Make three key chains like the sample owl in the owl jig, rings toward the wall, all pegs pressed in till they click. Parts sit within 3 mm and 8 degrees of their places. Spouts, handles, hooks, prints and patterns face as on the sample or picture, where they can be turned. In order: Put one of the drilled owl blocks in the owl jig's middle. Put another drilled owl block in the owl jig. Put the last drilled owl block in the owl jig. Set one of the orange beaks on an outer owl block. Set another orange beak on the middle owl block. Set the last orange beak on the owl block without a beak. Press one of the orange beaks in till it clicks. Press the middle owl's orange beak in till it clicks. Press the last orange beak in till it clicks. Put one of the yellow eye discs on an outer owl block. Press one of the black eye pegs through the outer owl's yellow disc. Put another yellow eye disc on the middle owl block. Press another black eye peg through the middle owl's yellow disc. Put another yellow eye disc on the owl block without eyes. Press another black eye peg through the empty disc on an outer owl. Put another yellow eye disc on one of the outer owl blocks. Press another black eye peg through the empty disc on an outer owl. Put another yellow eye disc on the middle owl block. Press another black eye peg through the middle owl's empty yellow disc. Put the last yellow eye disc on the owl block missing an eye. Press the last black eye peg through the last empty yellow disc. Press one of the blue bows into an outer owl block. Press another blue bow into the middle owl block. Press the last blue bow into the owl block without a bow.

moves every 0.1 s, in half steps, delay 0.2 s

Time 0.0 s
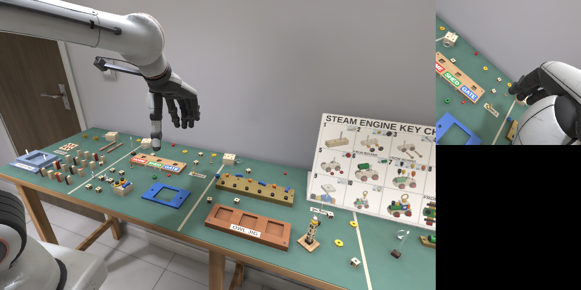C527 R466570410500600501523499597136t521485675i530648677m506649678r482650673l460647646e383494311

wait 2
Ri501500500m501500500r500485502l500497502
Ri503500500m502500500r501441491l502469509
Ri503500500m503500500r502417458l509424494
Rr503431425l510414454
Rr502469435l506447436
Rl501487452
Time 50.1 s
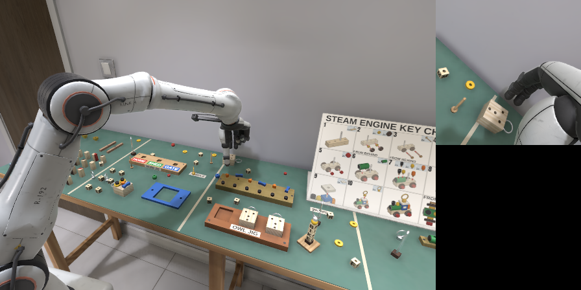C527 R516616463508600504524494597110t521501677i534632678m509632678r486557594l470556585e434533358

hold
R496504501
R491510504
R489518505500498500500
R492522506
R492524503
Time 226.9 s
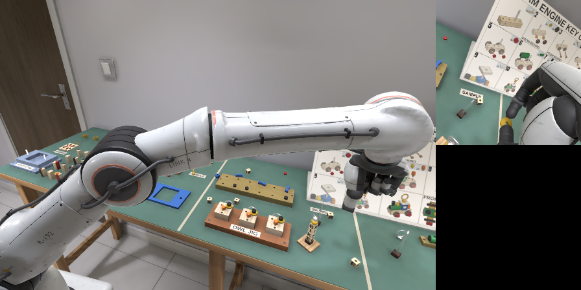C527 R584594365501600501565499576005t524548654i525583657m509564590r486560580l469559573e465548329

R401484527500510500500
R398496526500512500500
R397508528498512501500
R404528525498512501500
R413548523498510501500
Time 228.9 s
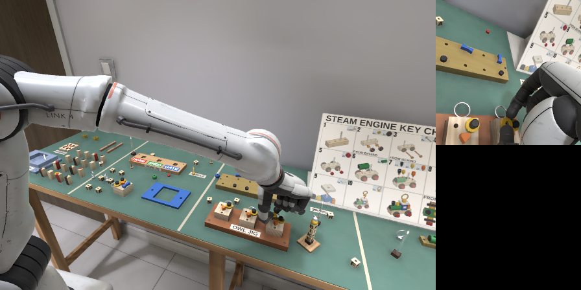C527 R543620377500600500577500563005t524548654i525583657m509564590r486561580l469559572e424523330

R500508500
R499506498
R497504500
Rt502504499m500500499
hold
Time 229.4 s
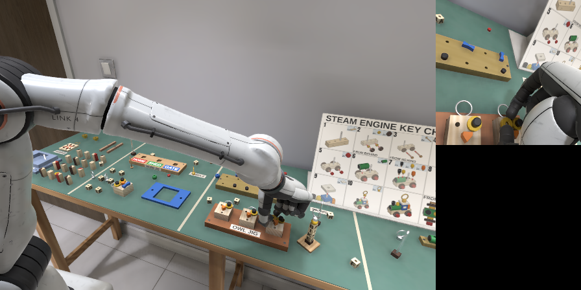C527 R543622377499600501578500563005t524548655i525583657m509564590r486561580l469559572e425523330

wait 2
R498500501t500503499i500497499
Rt500501500i500499500
R497498500t500499500i500501500
Rt500498500i500502500
Rt500497500i500503500
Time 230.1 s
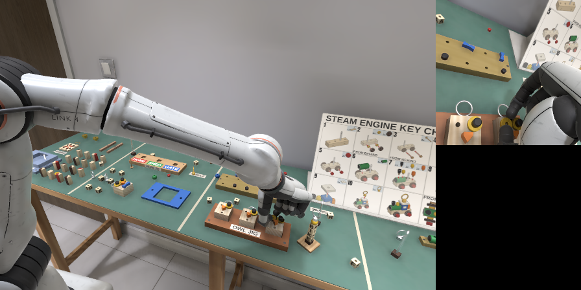C527 R543622377499600501577500563005t525547655i525583657m509564589r486561580l469559572e425523330

R500496500i499505500m500499506r500498503l500499502
R500486500500502500500m500499508r500497509l501497508
R500476503497504500500m500499508r500499507l500498505
R508474519494510495500m500500508r500499504l501497505
R520476538490516493500m500499508r500500503l501498504
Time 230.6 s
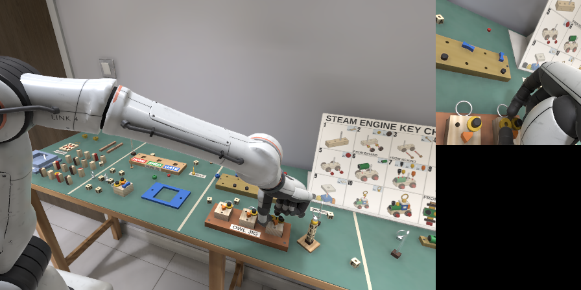C527 R543621377499600501578500563010t525545655i525588657m509563594r486558583l469558575e425523330

R531486557486520491500m500498505r500501504
R539494568485522489500m500500503r500500503
R541500574485524489500m500500502r500500503l500500502
R544500574483524487500
R541502571482522488500r500499502l500501502
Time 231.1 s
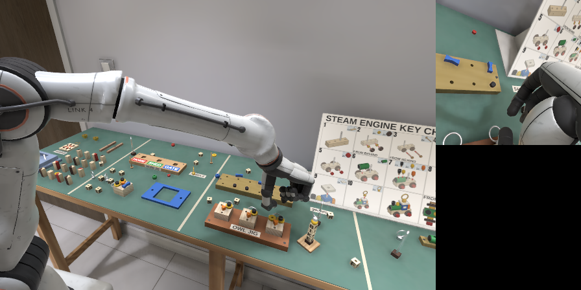C527 R551617389504599490587501549010t525544655i525589657m509561604r486558591l470555582e430526338

R537508562483520490500
R527514547489516491500
R515522528493512493500
R505518511495506496500
R501508502
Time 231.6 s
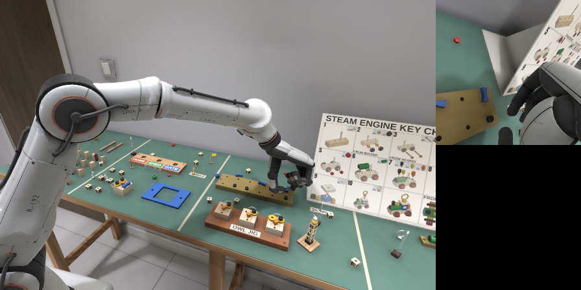C527 R560620404508597476595500531010t525544655i525589657m509561605r486557593l469555585e440534351

hold
R497498500
hold
R496502501
R497508502
R496514505
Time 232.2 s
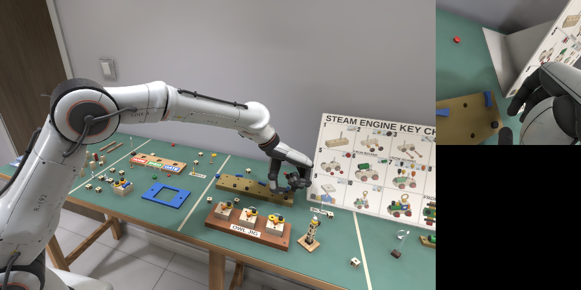C527 R561622405508596474595500530010t525544655i525589657m509561605r486557593l469556585e441534352

R496516505
R497516502
R497514500
R497512500
R499508498
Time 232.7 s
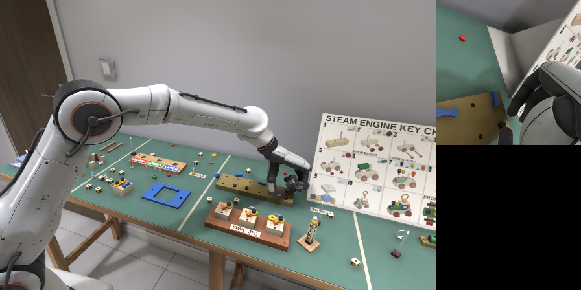C527 R560626406508596474595500530010t525544655i525589657m509561605r486557593l469556585e442535353

hold
hold
R497498500
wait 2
Rt500505500i501495500
hold
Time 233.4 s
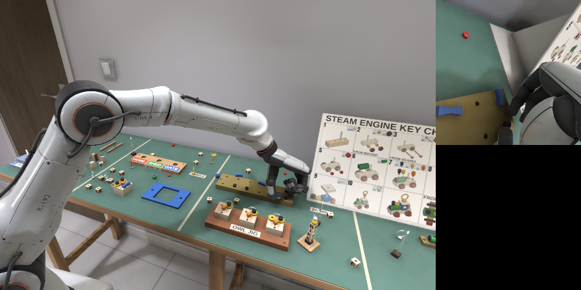C527 R560628406508596474595500530010t525544655i525589657m509561605r486557593l469556585e442536353

Ri501495500
Rt500503500i501495500
Ri500495500
Rt500503500i500498500
Rt500504500i500501500
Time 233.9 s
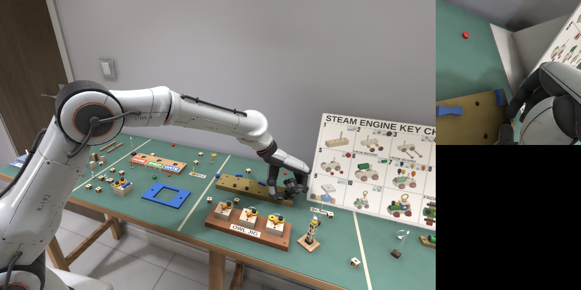C527 R560628406508596474595500530001t525550655i526582657m509561605r486557593l469556585e442536353

Rt500504500i500502500
Rt500504500
Rt500503498i500495498m500500499r500500499l501500499
Rm500500497r500500497l501500497
Rt501503497i501495498m500500496r500500496l501500496
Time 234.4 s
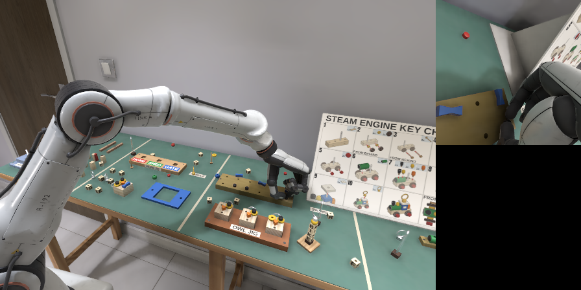C527 R560628406508596474595500530000t525553656i526582657m509561605r486557593l470556585e442535353

Rt501505497i501495498m500500496r500500496
Ri501495498m500500496r499501497l500501497
Rt500506497i501494497m500500496r499501497l500501497
Rt500507497m500500496r500501497
Ri501493497m500501497r500501497l500501498
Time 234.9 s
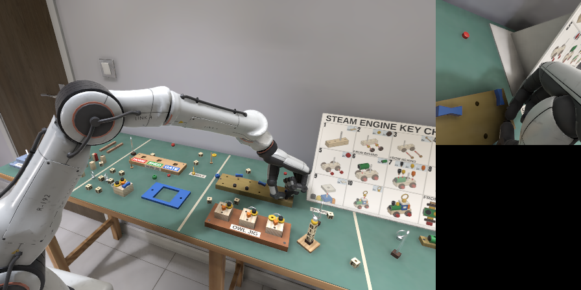C527 R560628406508596474595500530000t525553655i526580656m509562599r486558588l470557579e442535353

Rt500508496m500501497l500501498
Ri501492496r499501498l500501498
R499494498t501510496i502491496m500500498r500501498
R499486498
R497480500t501511495i502490495m500501498r500502498l501500498
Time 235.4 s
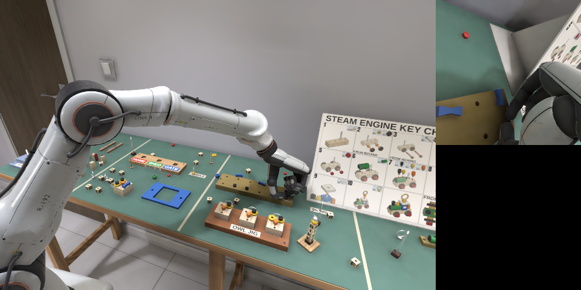C527 R560628406508596474595500530000t525553655i526580657m509563594r486559584l469558576e442535353

R497476500t501512494i502489494m500501497r499501498l501501498
R497472500
R499466498500498500500t501513493i502487493m500500498r500501498l500501498
R494456492500496500500
R485446479500492500500
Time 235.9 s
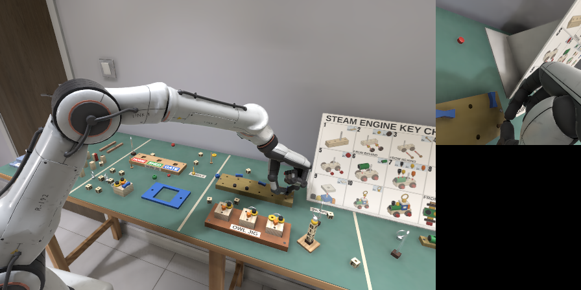C527 R560623406508596474595500530000t525553655i527580657m510563591r485560582l469559574e441535353

R470450458500490500500
R455466434500488500500m500501499r499501499
R447482420500486500500
R444492415501484502500
R448498421500486503500
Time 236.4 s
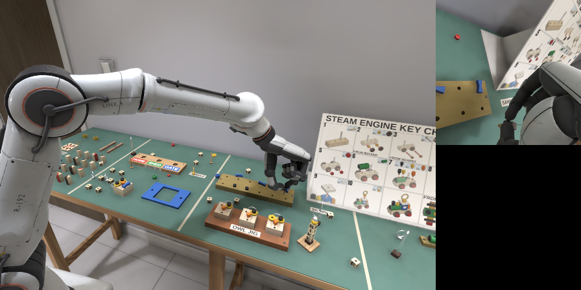C527 R552612393512596475592499540000t525553655i526580657m509564590r485561580l469559573e428526341

R456504433500490503500
R468510452498492501500
R481518470
R489516485500498503500
hold
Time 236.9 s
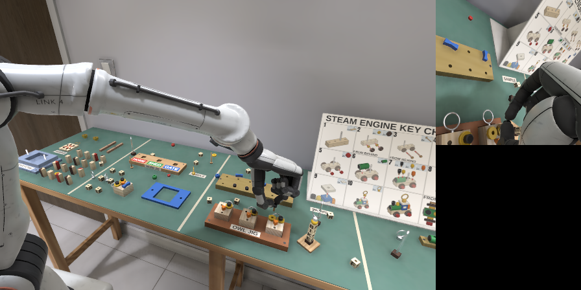C527 R542613379515596476587499549000t525553655i526580657m509564589r485561580l469559573e416521333

hold
R499498498
hold
R499500498502500499500
R499504496506500498500
R499506496508500497500
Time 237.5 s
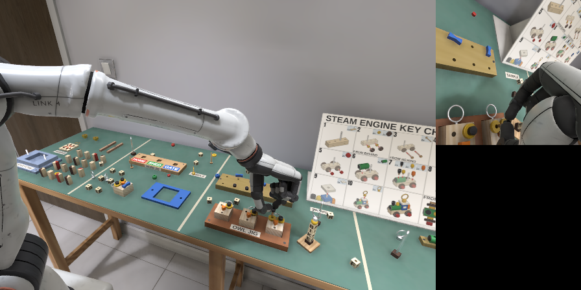C527 R542615377513596476587500549000t525553655i526580657m509564589r485561580l469559573e416521332

R499504496
R497504500
R498504501
R498504501
R500504500
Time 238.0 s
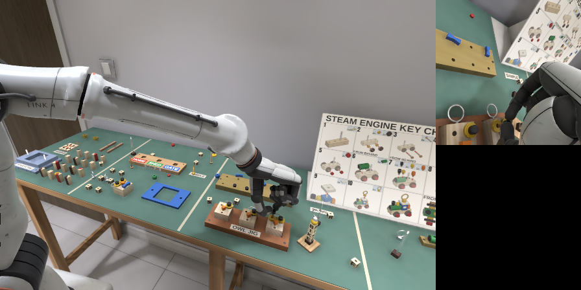C527 R542616377515597480587497549000t525553655i526580657m509564589r485561580l469559573e415521331

hold
hold
R497498500
hold
hold
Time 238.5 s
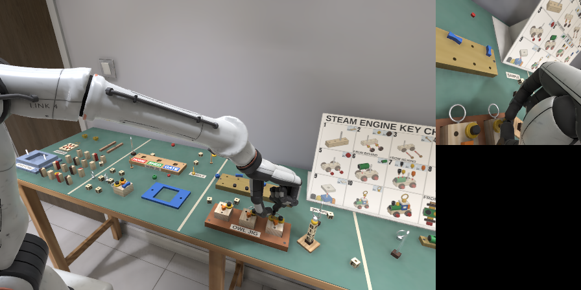C527 R542617377515597480587497549000t525553655i526580657m509564589r485561580l469559573e415521332

Rt502519490i504481489
R498500501t503524486i505477485
R498502501i505476485
R500506500t503523487i505478486r500500499
R499508498t502519490i504481489m500500498r500501498l500501499
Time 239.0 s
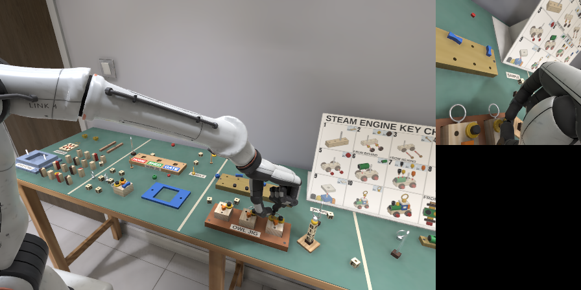C527 R542617377515597480587497549000t525553655i526580657m509564589r485561580l469559573e415521332

R499510498t501515493i503485492m500501497r500501497l500501498
R499510498t501516492i503485491m500500499r500501499l500500499
R497510500t502518490i504483490
R497506500t502521488i504481488r500500501l501499501
Rt503523487i501479486m500500501
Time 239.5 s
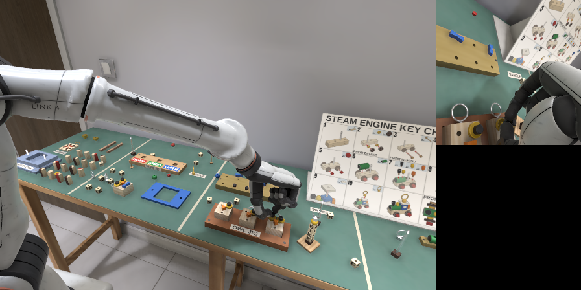C527 R542619377515597480587497549000t525553656i526580657m510565587r486562578l468560571e416521332

Rt505522487i496481488
Rt505515493i501486493
Rt505511495i501490495m500501498r500501498l500501499
Rt504509496i500491496m500500498
R499504498t505508496i501492496m500500499r500500499
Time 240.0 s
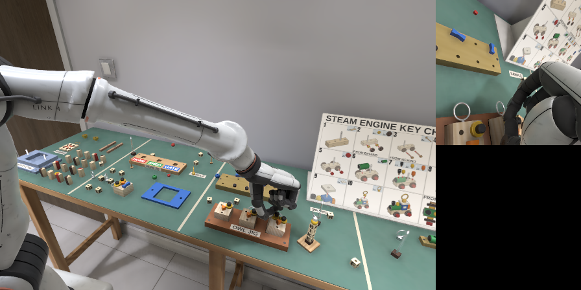C527 R542620377515597480587497549000t521560652i528573654m509565588r486562579l468559572e416521332

R499510498t505511495i502490495m500499501l501500501
R498512497t506514493i503487493r500499501
Rt506517492i503485492m500500502l501499501
R500498500t506517491i503485491
hold
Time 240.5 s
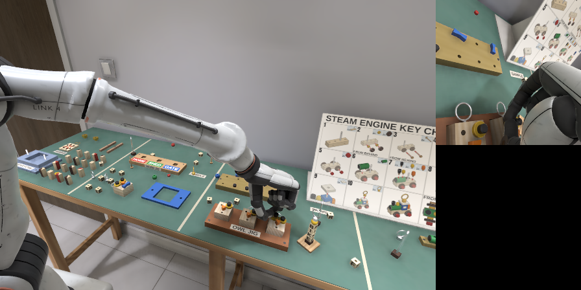C527 R541621377515597480587496549000t521559652i527573654m510564588r486562578l468560571e416521332

hold
hold
R500500497t506516491i503486491
R500498497t506514491i503488491m500499500r499500501l500500501
R499494498t505504495i502497496m500500503r500497503l501500503
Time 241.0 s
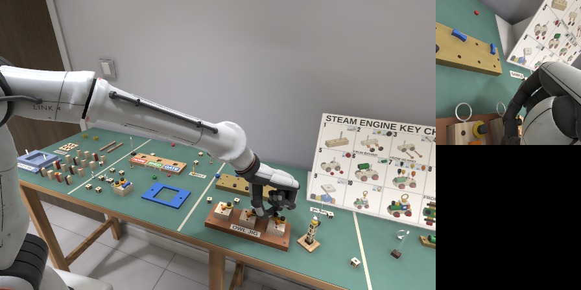C527 R542621377515597480587497549000t521559653i528573654m510565589r486561579l468559572e416521332

R499488498t503490500i500511501m499498510r500497509l502496506
R500482500t502482503i498519503l501498508
R499478498t501483504i499518505m499500509r500499506l501498505
R501478494t500491502i499510502m500500508r500500503
R503478490i499502500m500499506r500500503l500500502
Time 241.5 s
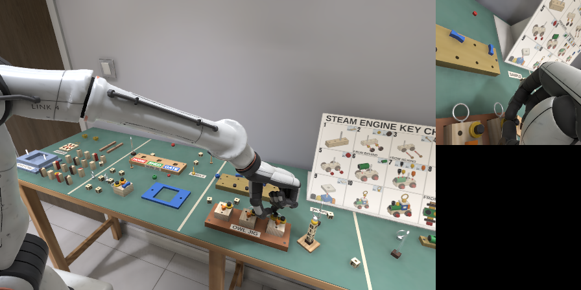C527 R542618377515597480587497549007t523547653i526587656m509562598r486558587l469556579e415521331

R506480488t501501500i499499500r500500503l500500502
R508484487i499498500r500500503l501500502
R505488489t501502500r500500503l501500502
R501494492t500502500r500499502l501500502
hold
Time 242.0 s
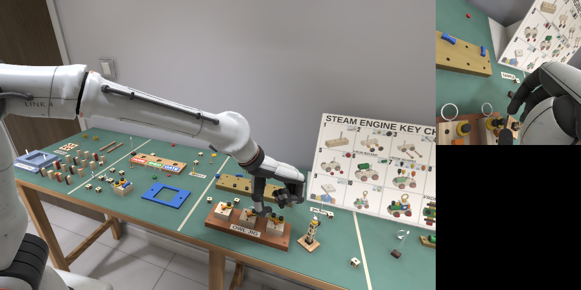C527 R543613375515597480587497549013t524542655i525591657m509562605r486558592l469556582e415521331

R499498498l500499501
hold
R500498500
R498500501503500500500t500502500i500497500
R498502501508500501500t500504500i500496500
R497504502515498504500i500496500
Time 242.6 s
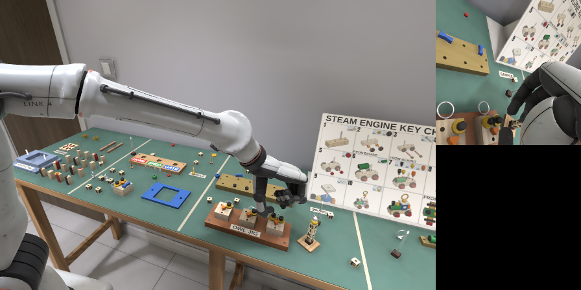C527 R544613374515597481587497549010t524544655i525590657m509561605r486557594l469555584e415521331

R498506504519498506500t500503500i500496500
R498508504522498506500t500502500i500496500
R498512504522500506500t500502500i501496500
R497512502521500505500t500503500i501495500
R498510501514500502500t500503500
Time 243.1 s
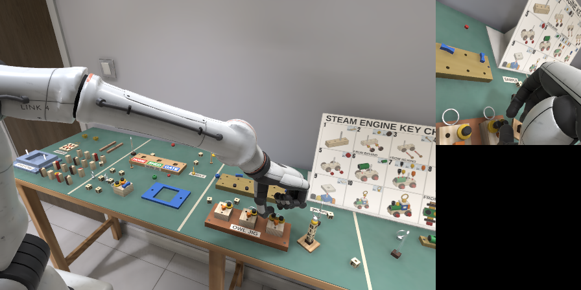C527 R543615376510599497587492549003t524549655i525585657m509561605r486557594l469555584e416521329

R500506500508500501500t500504500i500495500
R498504501i500495500
R498504501t500504500
R498502501t500504500i501496499
R497502500t500504500
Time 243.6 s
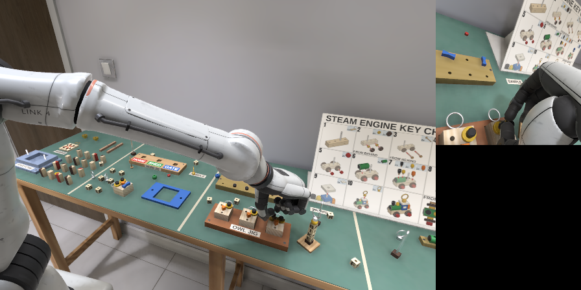C527 R543617376509600504587490548000t524554655i526578658m509561605r486557594l469555584e417521329

R497504500t500504500
R497506500t500501499i500499499
R497512500t501505497i501494497m500500497r500501497l501501498
R497520500t501508495i501490495m500500495r500500496l501501496
R496526498t501510495i501489495r500500496
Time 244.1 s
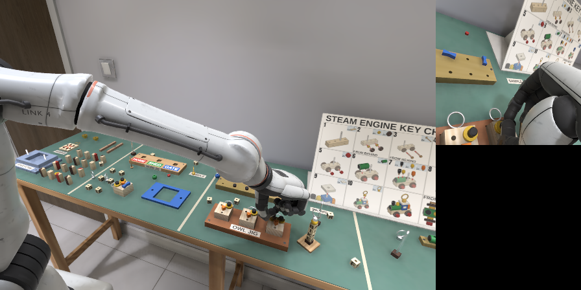C527 R543618376509600504587490548000t524557654i527576657m509561605r486557594l469555584e417521329

R496526498m500500495r500500496l501501496
R496528498m500500496r500500496l501501497
R496532498m500500496r500501496l501501497
Rm500500496r500501496l500501497
Rm500500496r500501496l500501497
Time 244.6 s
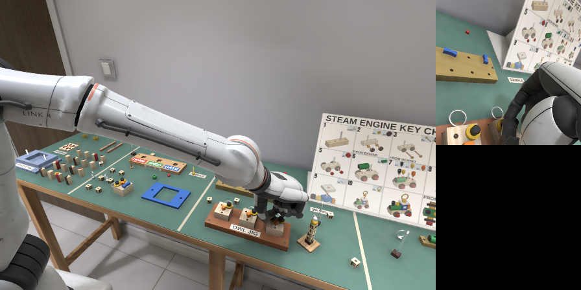C527 R543620376510599505587489548000t524558653i527574654m509562597r486557587l470557578e417521329

R497532500m500500496r499501496l500501497
Rm500501496r499501496l500501497
R497528500t501508497i501492497r499501498
R497522500t501502500i500499500m500500503r500499503l501499502
R499512498t500492502i498510502m500499506r500499509l501499505
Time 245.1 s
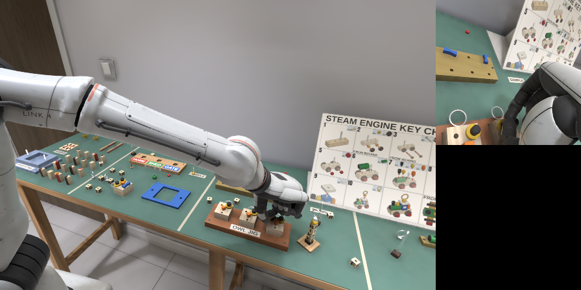C527 R543620376510599505587489548000t524558652i527574654m509562591r486559581l469559573e418521329

R499500498t500486504i498515503m500499512r500499508l501497510
R500488503t500485504i498516503
R497478510501500502500t500487504m500500507r500500503l500499505
R492474520501502502500t500496500i500502500r500500503l500500502
R482482543502504503500t500500499i500499500m500501502r500500503
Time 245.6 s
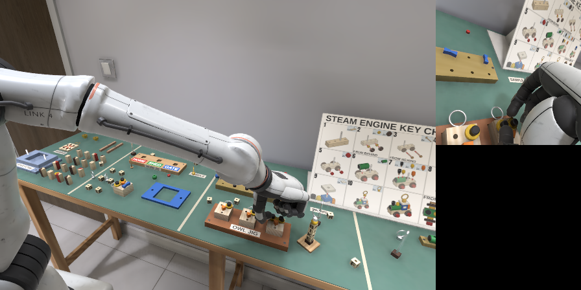C527 R543619377508600505587491548009t525545655i525589656m509561603r486557590l470556583e417521329

R472492567504506505500r500500503
R463496586503508508500
R460496595503508508500t500501500r500500501
R459498601505506506500
R458500602506508505500
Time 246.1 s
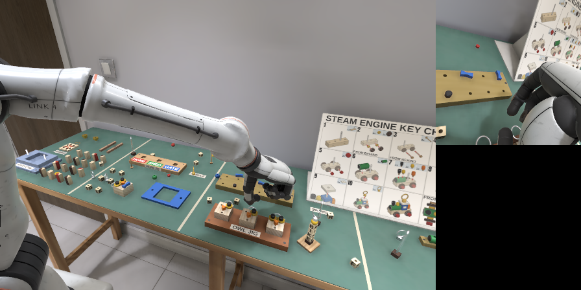C527 R535616396503600507590494543011t525543655i525590656m509562605r486557594l470556584e416521332

R456500600507508507500
R457498600506508508500
R458498602506508508500
R459498601507508507500
R458500599507508507500
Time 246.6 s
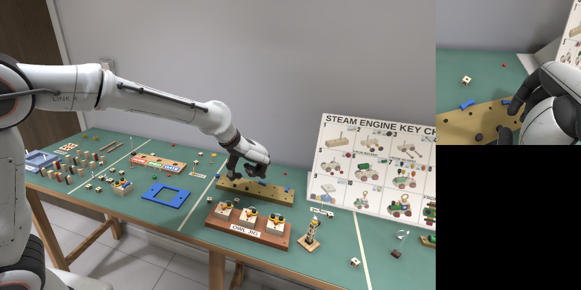C527 R523616424497599511593499536011t525544655i525590656m509562605r486557594l470556584e418522339

R456500600507508507500
R456500603507506507500
R458500599507506507500
R459502596507508507500
R457504598507508507500
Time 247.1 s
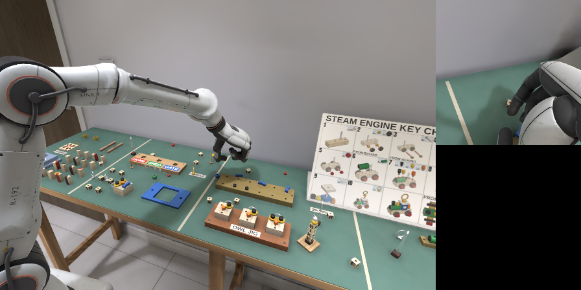C527 R512616452491598517596503529011t525544655i525590656m509562605r486557594l470556584e421526351

R458510599506508505500
R462518591508506504500
R470534568508506504500
R478544545508506504500
R487540527505504504500
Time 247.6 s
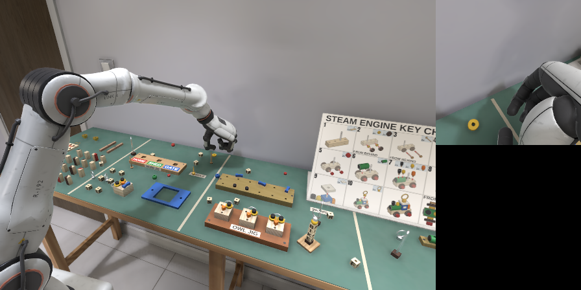C527 R502620476488597522597507523011t525544655i525590656m509562605r486557594l470556584e424532363

R494528512
R498514504503500500500
hold
hold
hold
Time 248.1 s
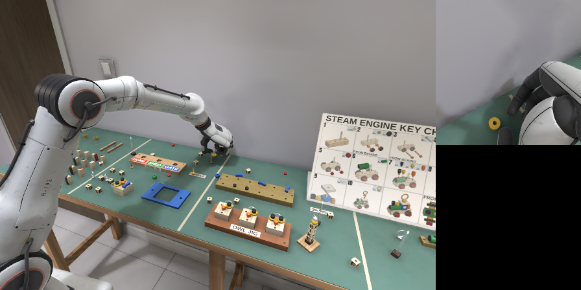C527 R499628482486596525597509521011t525544655i525590656m509562605r486557594l470556584e425535368

hold
R499504508
R496510518
R494516519
R496516515
R497516510
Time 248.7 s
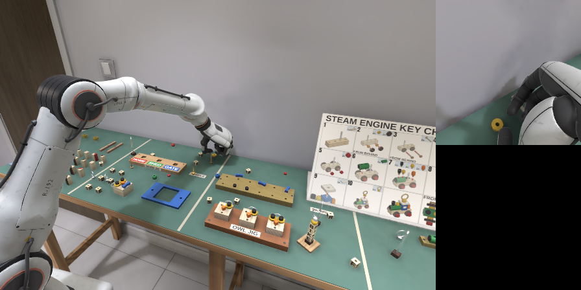C527 R499630484486596525597509521011t525544655i525590656m509562605r486557594l470556584e426537371

R498514504
R498510501
R499506498
hold
hold
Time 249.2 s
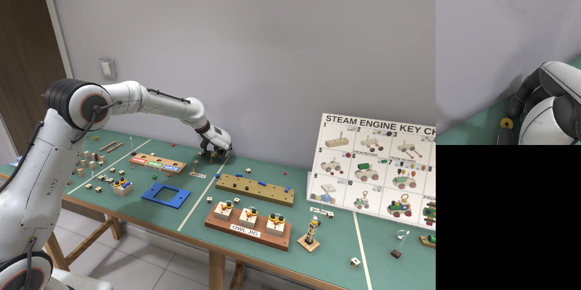C527 R499634486486596526597508521011t525544655i525590656m509562605r486557594l470556584e427538373

Rt500505500i500496501
hold
Ri500495500
Rt500503500i501495500
Rt500498500i500498500
